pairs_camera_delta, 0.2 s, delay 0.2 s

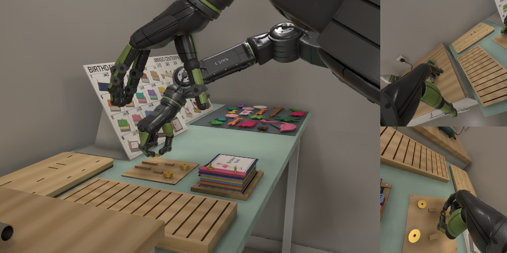R -89 80 1034, -2 98 22, -78 12 -61, 4, tips 18 32 107, 18 60 108, 6 44 67, -9 40 59, -21 40 54. L -39 -39 564, -2 97 23, 96 8 -27, 96, tips 15 12 123, 21 -106 124, 4 -106 125, -13 -107 122, -28 -104 102. Base. Camera 331, 2 -97 -23

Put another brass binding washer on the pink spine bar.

R: position x=+29 y=-39 z=-30 rotation rx=+0.5 ry=-19.7 rz=-4.6 grip=-4 thumb thumb_x=+0 thumb_y=+2 thumb_z=-2 index index_x=+1 index_y=-4 index_z=-2 middle middle_x=+0 middle_y=+1 middle_z=-3 ring ring_x=-1 ring_y=+1 ring_z=-1 little little_x=+0 little_y=+1 little_z=-2 | L: position x=+0 y=+0 z=+0 | base forward=+0 left=+0 turn_left=+0.0
